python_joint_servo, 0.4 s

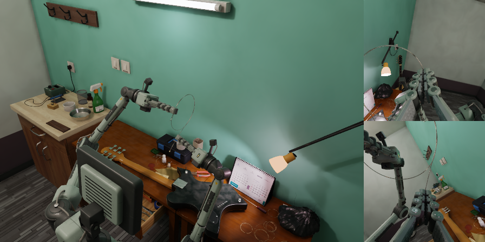R joints 53 -8 2 99 -101 81 15, 578 59 1134, 15 98 16, 74 0 -67, 0. L joints 96 40 -43 82 -38 65 -5, 525 59 1301, 0 -100 0, -90 0 44, 0. Torso joints 236. Camera -167 -493 1788, 69 51 -52, 60 -80 3
right.servo_j([0.929, -0.142, 0.026, 1.735, -1.763, 1.410, 0.258])
right.gripper.move(0.000)
left.servo_j([1.673, 0.705, -0.747, 1.423, -0.664, 1.140, -0.090])
left.gripper.move(0.000)
torso.move(0.236)

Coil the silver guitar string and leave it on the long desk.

right.gripper.move(0.012)
